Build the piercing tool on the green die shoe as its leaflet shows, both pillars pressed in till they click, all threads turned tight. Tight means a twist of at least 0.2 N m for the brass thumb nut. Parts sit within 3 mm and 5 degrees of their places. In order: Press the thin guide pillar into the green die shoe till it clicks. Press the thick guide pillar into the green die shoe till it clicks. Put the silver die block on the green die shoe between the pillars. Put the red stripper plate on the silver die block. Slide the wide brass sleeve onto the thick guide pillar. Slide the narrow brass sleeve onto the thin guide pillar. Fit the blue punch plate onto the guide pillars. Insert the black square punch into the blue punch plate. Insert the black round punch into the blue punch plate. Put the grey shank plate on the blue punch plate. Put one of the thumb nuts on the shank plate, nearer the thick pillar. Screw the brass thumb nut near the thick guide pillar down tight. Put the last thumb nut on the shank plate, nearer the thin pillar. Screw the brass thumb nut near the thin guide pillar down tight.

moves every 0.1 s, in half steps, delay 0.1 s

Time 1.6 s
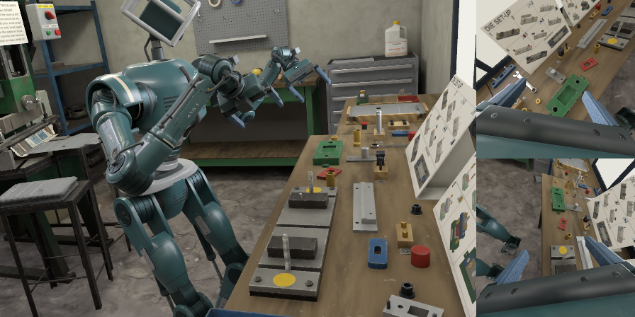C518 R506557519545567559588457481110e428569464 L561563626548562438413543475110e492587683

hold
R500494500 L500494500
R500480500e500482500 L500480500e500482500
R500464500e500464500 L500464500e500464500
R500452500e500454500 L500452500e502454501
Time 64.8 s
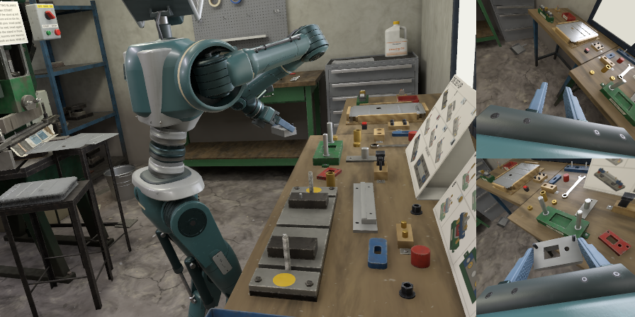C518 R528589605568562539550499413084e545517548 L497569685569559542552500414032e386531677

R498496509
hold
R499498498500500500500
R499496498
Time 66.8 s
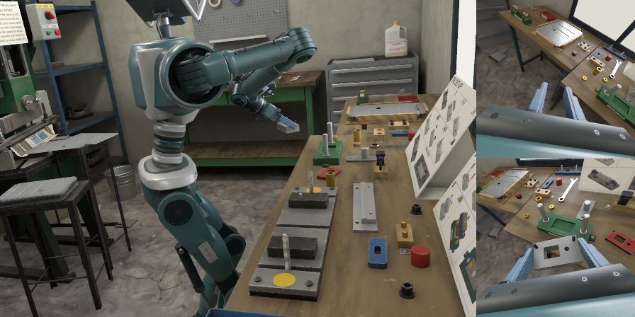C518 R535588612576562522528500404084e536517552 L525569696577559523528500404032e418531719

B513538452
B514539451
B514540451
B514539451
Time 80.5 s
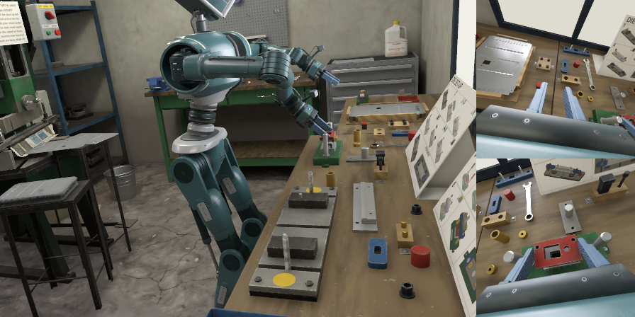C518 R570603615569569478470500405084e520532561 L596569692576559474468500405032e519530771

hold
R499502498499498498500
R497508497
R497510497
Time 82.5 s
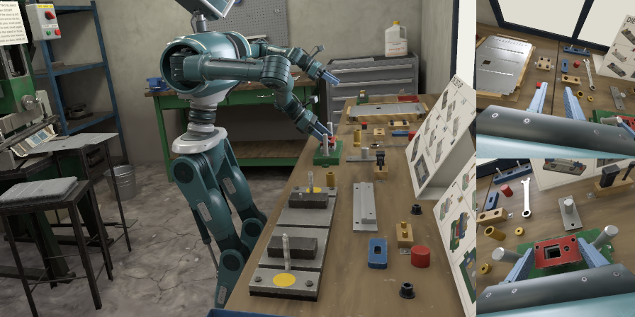C518 R569608614569569479470501404084e520535561 L596569692576559474468500405032e519530771

R500512500
R498514501
R498508501
hold
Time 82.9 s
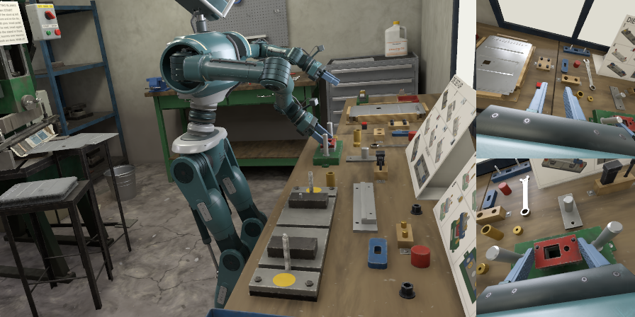C518 R569611614569569479470501405084e520536561 L596569692576559474468500405032e519530771

R500502500
hold
hold
R500502500502500499513
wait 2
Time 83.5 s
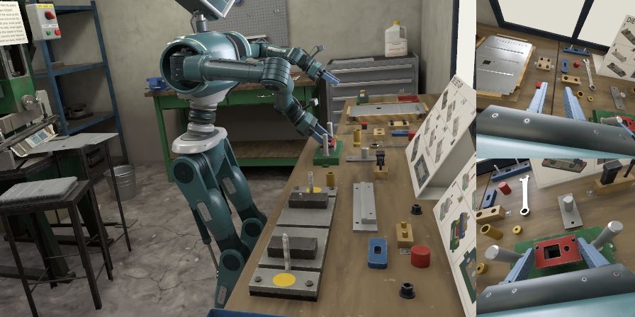C518 R569611614569569479470501404090e520536561 L596569692576559474468500405032e519530771

hold
hold
hold
R494488502 L501516481500500500516
R484472502 L503536458
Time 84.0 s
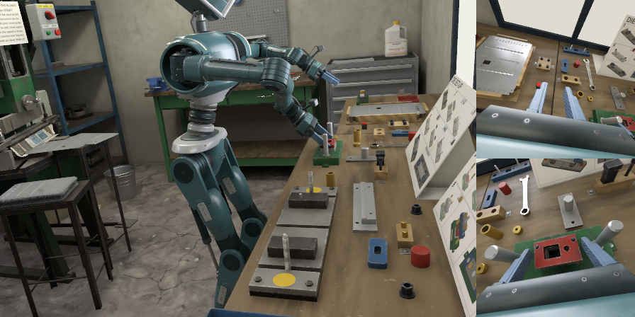C518 R569611614569569479470501404097e520536561 L596569691577559474468500405032e520532771

R473446499 L505556436501500502500
R462426490498500499500e494450479 L505568424501498502500
R463424458497500497500e479440454 L504576418
R471436427499500496500 L503574416
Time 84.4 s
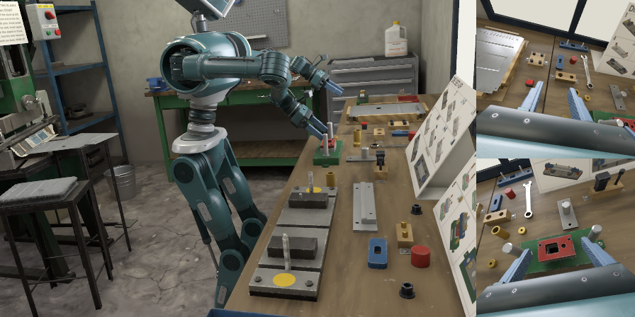C518 R563598613570568479471501404097e518527555 L598583677576560475469500405048e532550759

R476450407499502496500 L503574416501500502500
R477456403499502496500 L504570418
R477462403499502496500 L504560432502498501500
R477464403497502497500 L502544449
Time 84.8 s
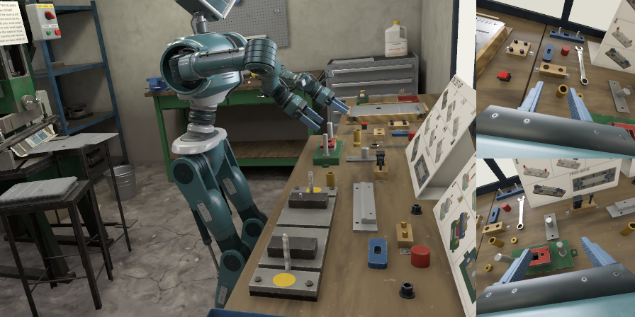C518 R557587593572566478470501405097e503518537 L599599660575561475469500405048e539565744

R478466400497502497500 L501526468
R476466401499500496500 L501512487
R477466403499500496500e372504436 L499504498
R476468401497502497500e366518446
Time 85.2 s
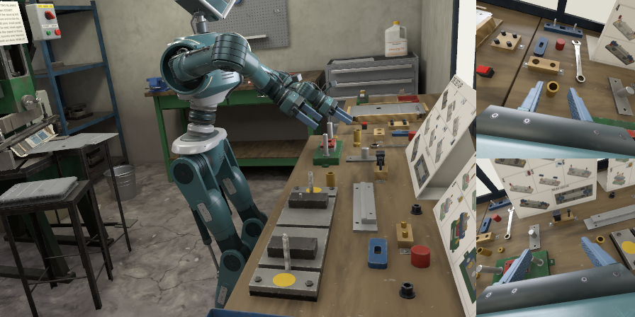C518 R552580572574564477470501405097e478515521 L599604655575561477470500405048e540568739

R478470398496502495500e362532460
R478472398
R475474397499502496500 L500500500
R476474401499502496500
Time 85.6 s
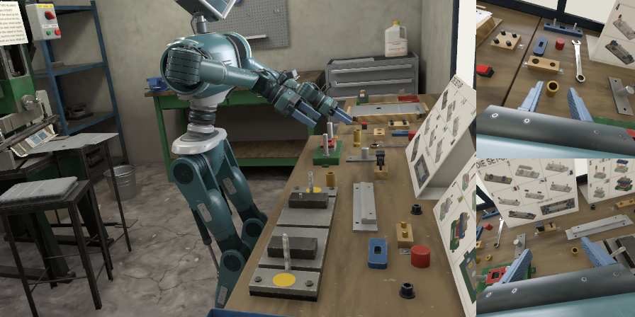C518 R547573551575561476469500405097e449521515 L599604654575561476470500405048e539568739

R480480416499500496500
R486484437499500496500
R493492460
R497496482
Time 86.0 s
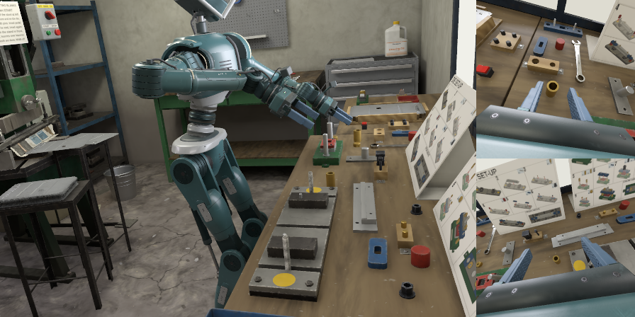C518 R543569534577559475469501405097e433526516 L599604654575561476470500405048e539568739

hold
hold
hold
L508514498
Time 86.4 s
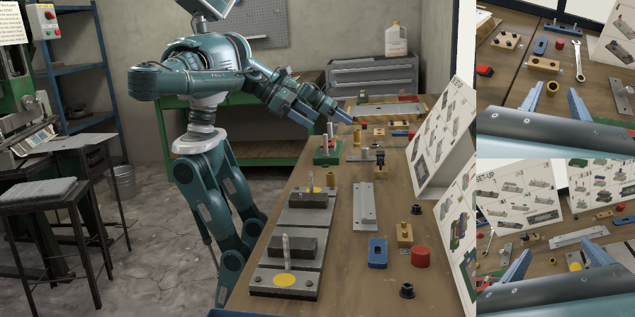C518 R543569533577559475468500405097e433526517 L599604654575561476470500405048e539568739

L517528495
L526542495
L527548494500502500500
L529546492
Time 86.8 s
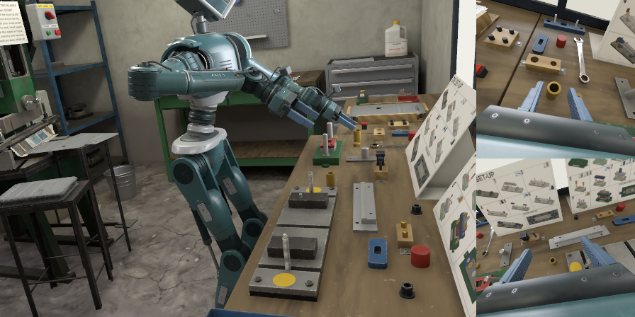C518 R543569533577559475468500405097e433526517 L604612653575561476469500405048e539571737

L527538492
L517524493
hold
hold
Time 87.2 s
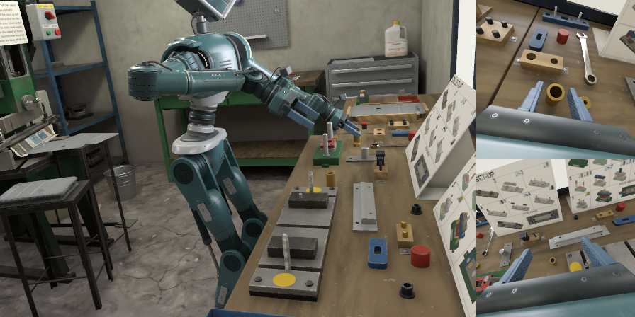C518 R543569533577559475468500405097e433526517 L607617652575561476469500405048e540573734

L498498501500500500460
L500500500500500500460
L501500502500500500460
L500500500500500500464
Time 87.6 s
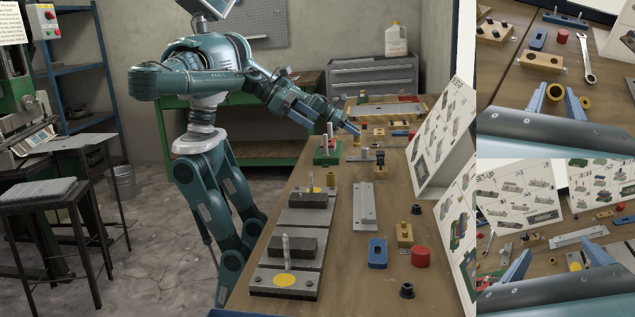C518 R543569533577559475468500405097e433526517 L607617652575561476469500405029e540573734

hold
hold
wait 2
L498480501
L493456498500504500500
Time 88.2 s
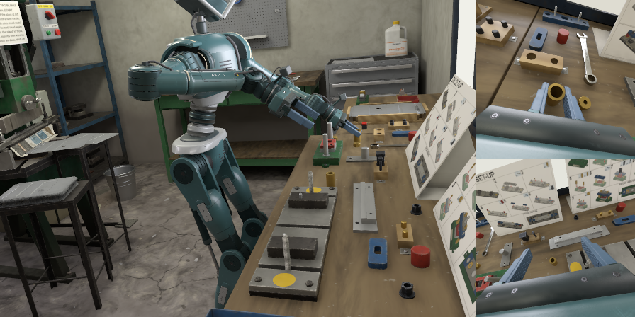C518 R543569533577559475468500405097e433526517 L607617652575562476469500405029e540572734

L478432488500516500500
L459422478500530500500
L442420471500536500500
L433426467500538500500
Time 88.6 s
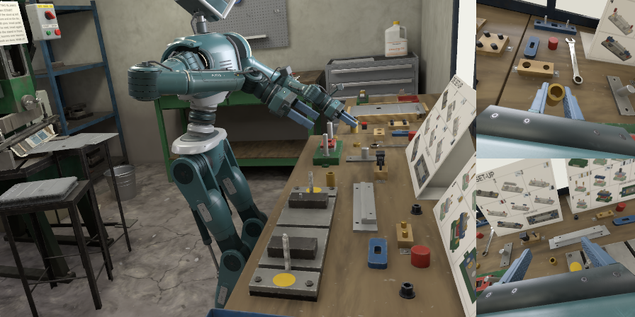C518 R543569533577559475468500405097e433526517 L601603649571562465455500411029e542564740

L425434463500538500500
L425444461500538500500
L432456465500532500500
L447470475500524500500
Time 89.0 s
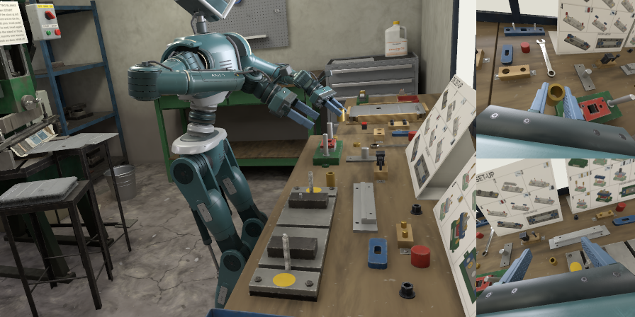C518 R543569533577559475468500405097e433526517 L586589641558562447432500426029e543558743

L469486486500514500500
L485494492
L495498497500502500500
hold
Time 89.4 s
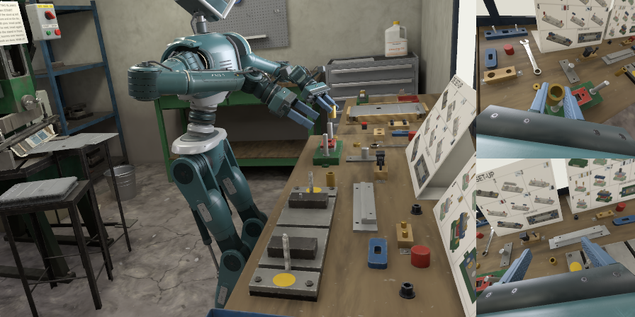C518 R543569533577559475468500405097e433526517 L580586638553562442426500433029e544557743

hold
L491504490498500501500
L482508482
L482514482498500501500
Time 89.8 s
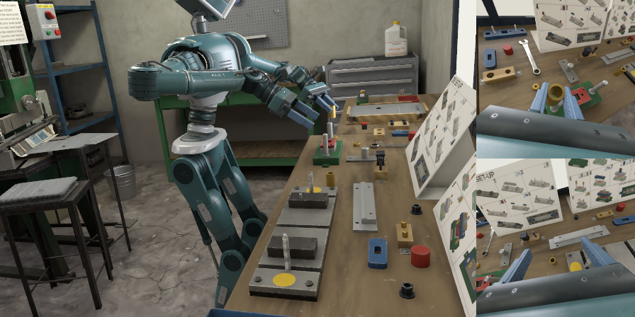C518 R543569533577559475468500405097e433526517 L578587636553561441426500433029e544559742

L490518488
L496520495
L498516501
L498510501
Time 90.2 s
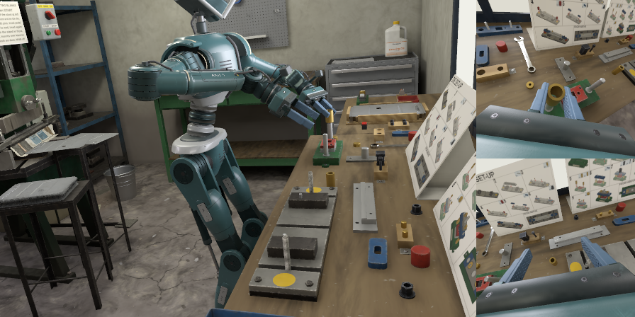C518 R543569533577559475468500405097e433526517 L577591634553561441426499433029e543561741

hold
hold
hold
L500508500
L500520500
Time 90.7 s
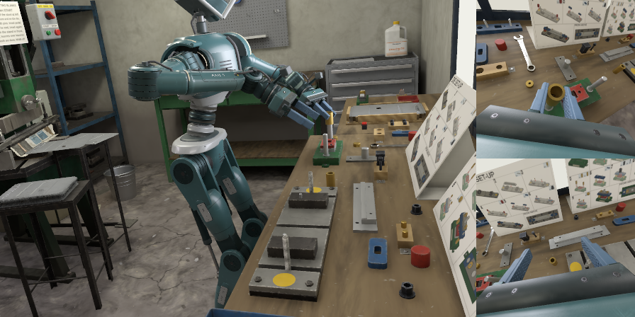C518 R543569533577559475468500405097e433526517 L576592634553561441426499433029e543562741

L500534500
L500542500
L500544500
L498544501
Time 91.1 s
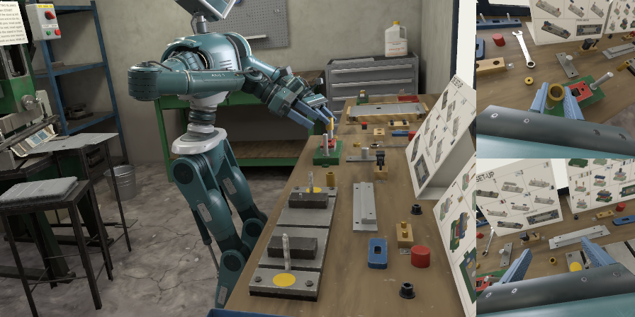C518 R543569533577559475468500405097e433526517 L577599634553561441426499433029e541565740

L498542501
L498538501
L500526500
L500514500
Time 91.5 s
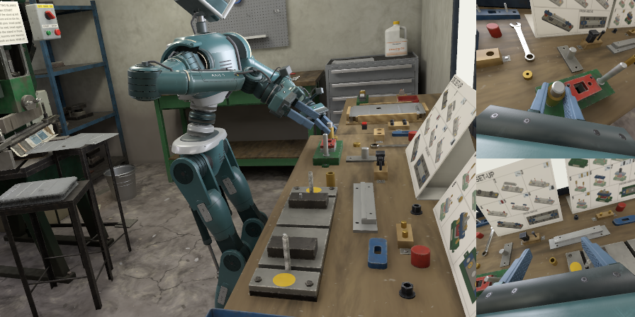C518 R543569533577559475468500405097e433526517 L576608634553561441426499433029e539568740

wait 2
L500500500
hold
L500500500500500500513
hold
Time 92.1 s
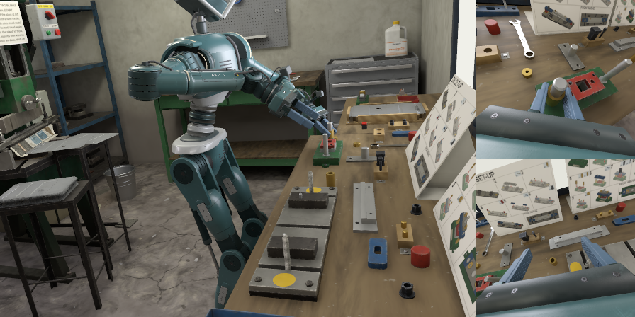C518 R543569533577559475468500405097e433526517 L576609634553561441426499433029e539569740

hold
hold
hold
hold
L495490505
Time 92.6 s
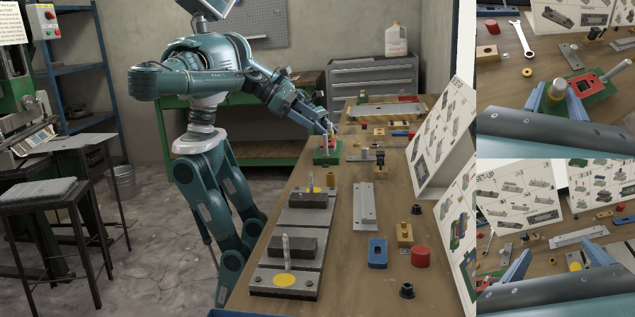C518 R543569533577559475468500405097e433526517 L576609634553561441426499433042e539569740

L489476513
L488454530498496501500
L488434547498490501500
L503428562499484498500
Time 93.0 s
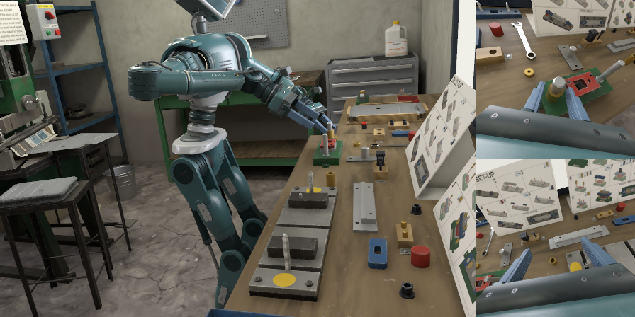C518 R543569533577559475468500405097e433526517 L574602639554561442427499431042e538564746

L520432569499480498500
L531440574500478500500
L539442578500478500500
L542448582499478498500
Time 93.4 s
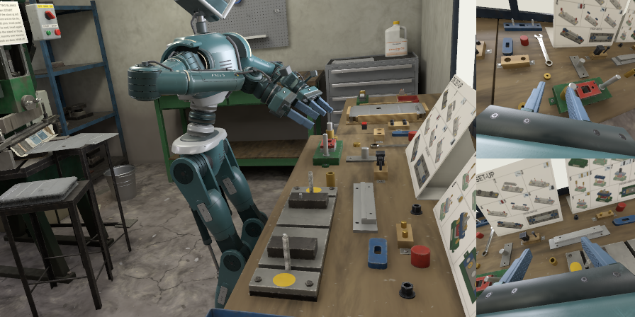C518 R543569533577559475468500405097e433526517 L578588654562560450438499421042e534552756

L542450582499478498500
L542454584500478500500
L543458586500476500500
L543462588499476498500
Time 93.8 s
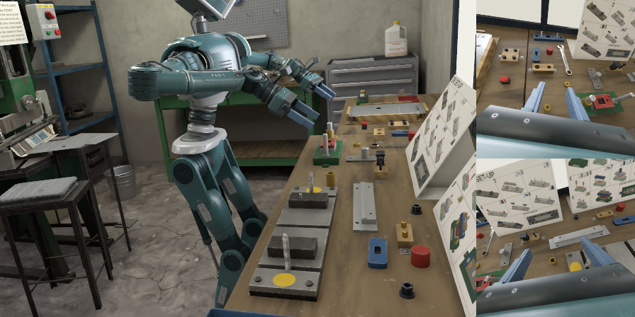C518 R543569533577559475468500405097e433526517 L587577672570560461452499412042e527540766

L543466586499478498500
L537474573502482499500
L528482554502486499500
L516490533500490500500
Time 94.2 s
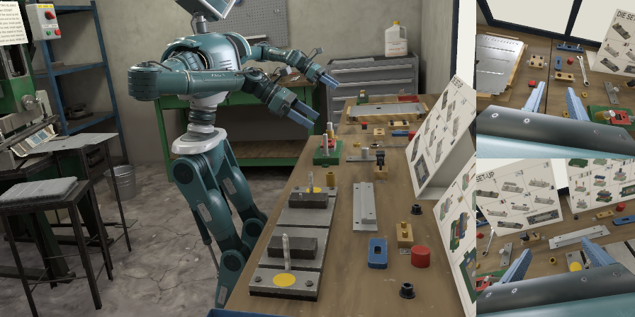C518 R543569533577559475468500405097e433526517 L595570688576559472465500406042e520532771

L509496516
L504498505
hold
hold
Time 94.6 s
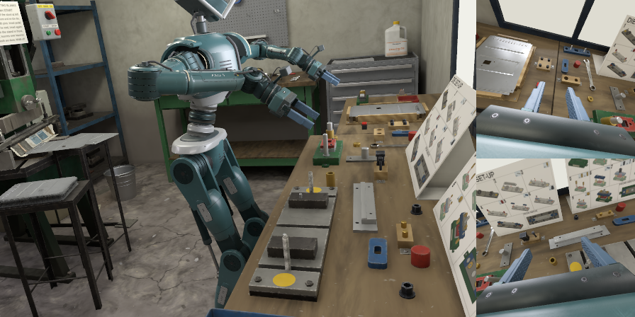C518 R543569533577559475468500405097e433526517 L596569692576559474468500405042e519531771

B501500497
B503501490
B506502479
B509502468
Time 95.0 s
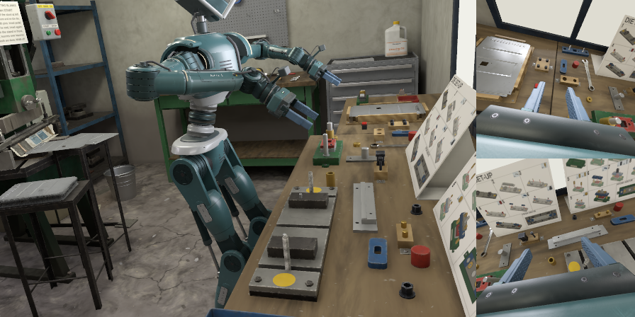C518 R541569531576559472465500406097e430526517 L599569687576559472465500406042e524531769

B512502457
B514503448
B516504440
B518504433
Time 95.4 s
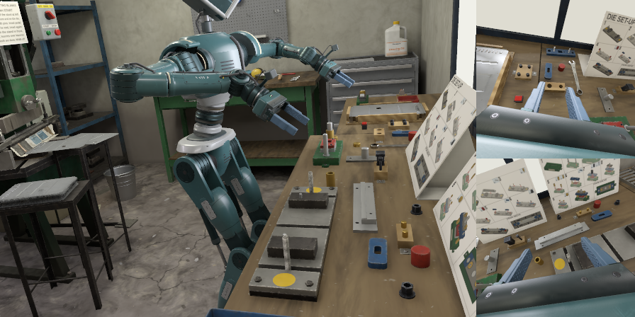C518 R528569518571559461452500412097e417526522 L609569665571559461452500412042e547531757

B520503427
B522503423
B523504421
B523504420
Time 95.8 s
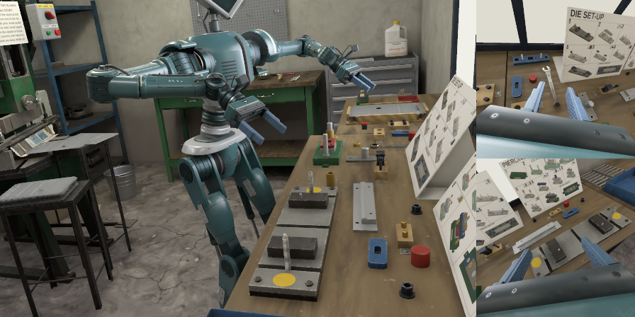C518 R505569504560559446433501425097e398526532 L617569628560559446433500426042e577531732

B522504421
B521504423
B520504427
B518503433
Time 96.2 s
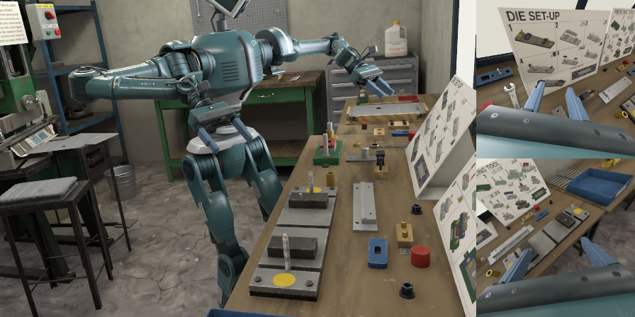C518 R480569495547559434418501443097e381526547 L617569590546559434418500443042e602531700

B516503440
B514503448
B512502457
B509502467
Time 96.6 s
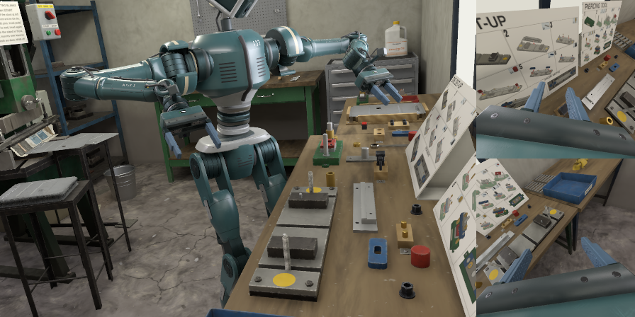C518 R460569492535559427410500456097e372526559 L611569564535559427410500457042e614531675

B506501479
B503501490
hold
hold
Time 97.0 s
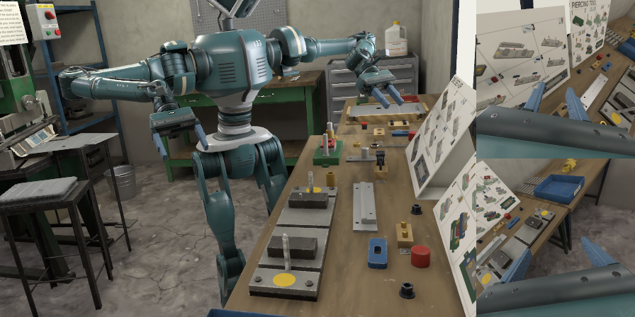C518 R456569492532559426408500460097e370526563 L609569558532559426408500461042e617531669

hold
hold
R522508512500496500460
R547518526500492500460
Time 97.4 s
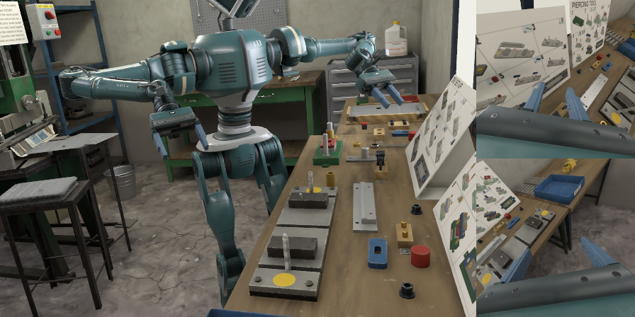C518 R457570493533559426409501459094e371526562 L609569558532559426408500460042e617531669

R572528540500488500460
R587534550500484500460
R594536554500482500461
R594536554500482500500e576490423
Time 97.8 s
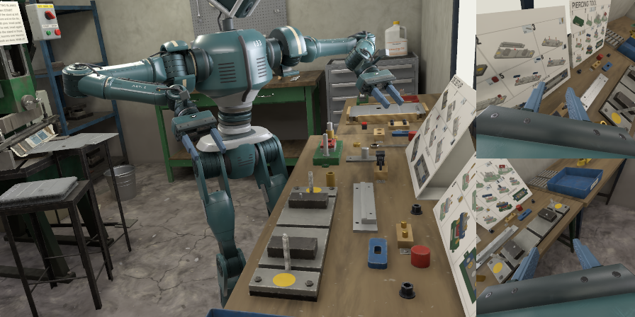C518 R475576502541559430414500450058e380523548 L609569558532559426408500460042e617531669

R596536554500482500500e584494422
R596536554500482500500e594506428
R594536554499484498500e596518435
R594536554499484498500e603524444
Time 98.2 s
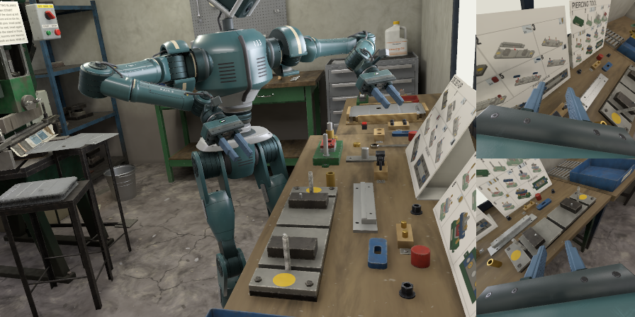C518 R495584514550558436421500439037e400524533 L609569558532559426408500460042e617531669

R594536554500482500500
R594534554500482500500
R594534554500482500500
R594536554500482500500
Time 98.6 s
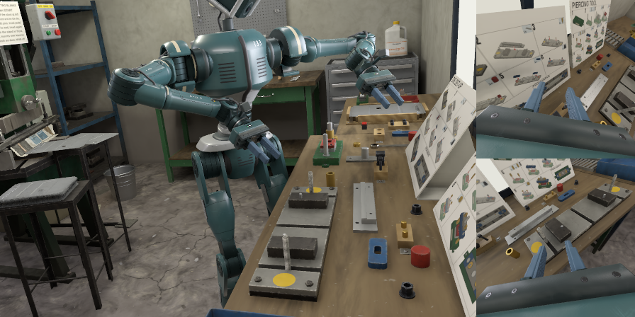C518 R516592526557558442429500430037e423531525 L609569558532559426408500460042e617531669

R595536556500482500500
R595536556499482498500
R594536554499482498500e598532508
R590534554500482500500
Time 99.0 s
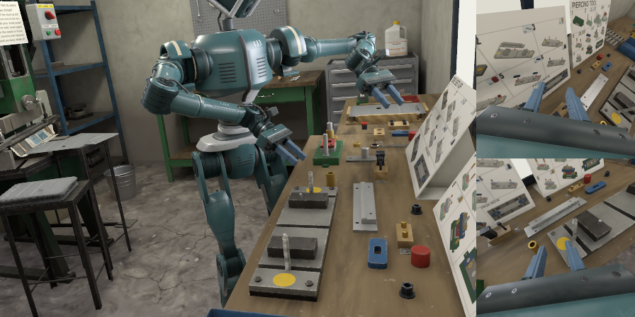C518 R536600538565558450439500421037e445539524 L609569558532559426408500460042e617531669

R575528545500486500500
R557522534499490498500
R533514520500494500500
R513506509500496500500
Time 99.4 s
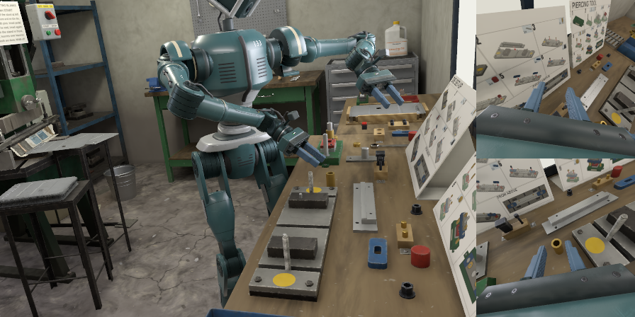C518 R549605545568557455445500416037e457543527 L609569558532559426408500460042e617531669

R503502503
hold
R500500500
hold
R501500498
R506510492
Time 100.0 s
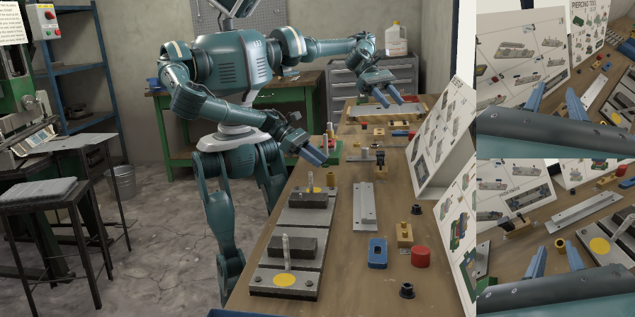C518 R550605545569557456446500416037e457543528 L609569558532559426408500460042e617531669

R510522485498500501500
R517534479
R522538475
R525540478
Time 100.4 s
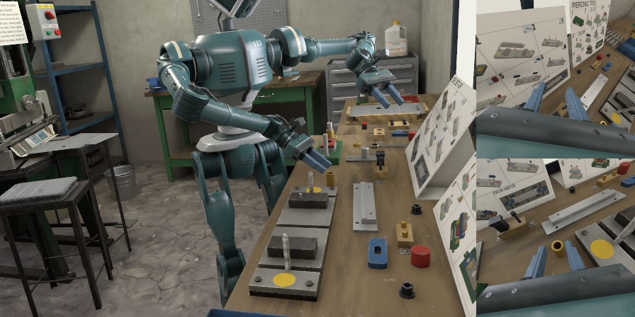C518 R553611541569557455446499416037e459547529 L609569558532559426408500460042e617531669

R522536483
R514520492
hold
hold
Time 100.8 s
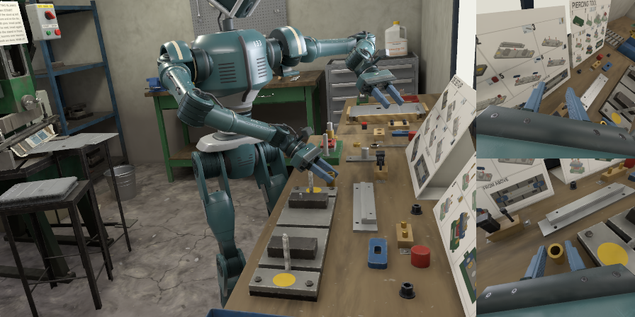C518 R556616539569557455446500416037e461550530 L609569558532559426408500460042e617531669

R498500499500500500463
R499500498
hold
hold
hold
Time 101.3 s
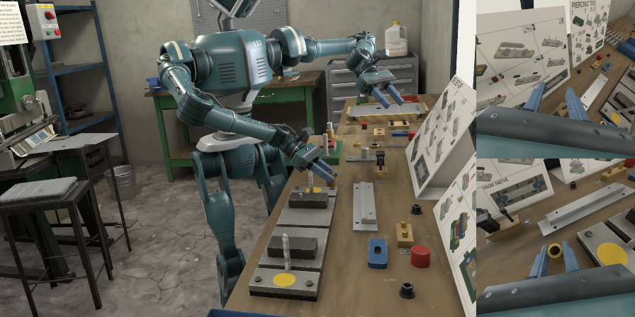C518 R556616539569557455446500416026e461550530 L609569558532559426408500460042e617531669

hold
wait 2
R501482504
R502462514500498500500
R508444543500488500500
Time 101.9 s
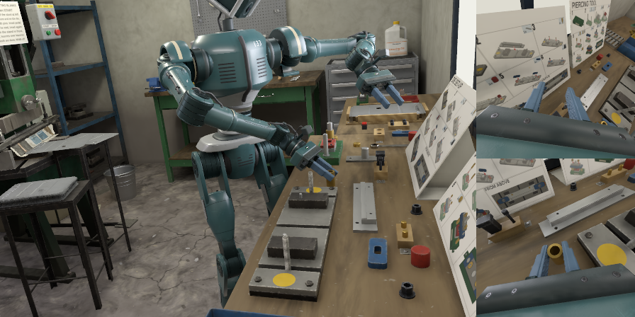C518 R556612540569557456446499416025e461547530 L609569558532559426408500460042e617531669

R513438575500476500500
R516442595500470500500
R519448603500470500500
R519452605500470500500
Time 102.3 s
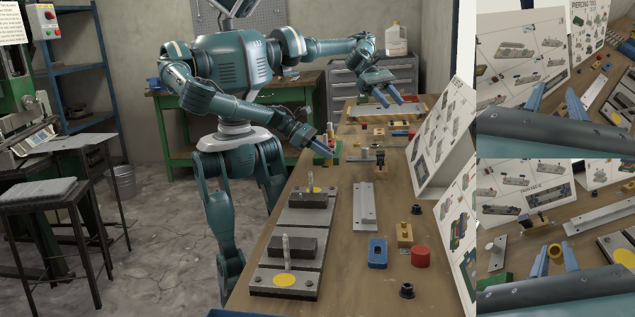C518 R560600559576557470464499407025e465540530 L609569558532559426408500460042e617531669

R517452605500468500500
R517454603502468499500
R516454601502470499500
R514462585500476500500
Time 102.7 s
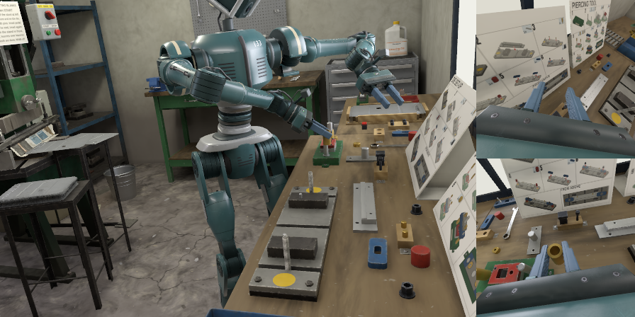C518 R563590581581557488486500401025e474534533 L609569558532559426408500460042e617531669

R510472566500482500500
R506484538500488500500
R502492516
R501496504
